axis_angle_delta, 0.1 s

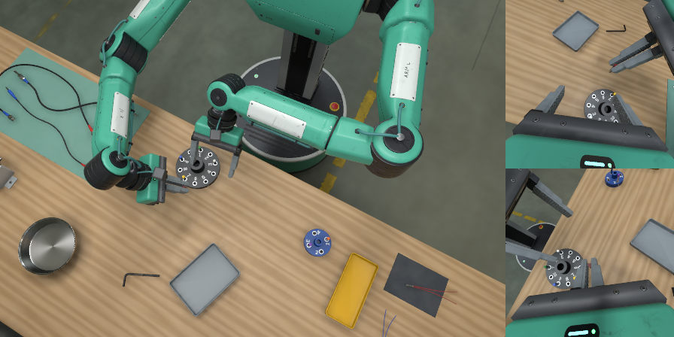R 681 -76 926, -27 54 -80, 89 45 0, 7. L 599 -33 930, 61 3 -79, 8 -100 2, 95. Camera 817 180 1780, -28 -13 -95, -41 91 0

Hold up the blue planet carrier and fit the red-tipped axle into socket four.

right position: 1.0 0.2 0.7; rotation: -0.62 -0.38 -0.68 0.4; gripper: 0.0
left position: 0.7 4.2 0.0; rotation: -0.10 -0.20 -0.97 9.8
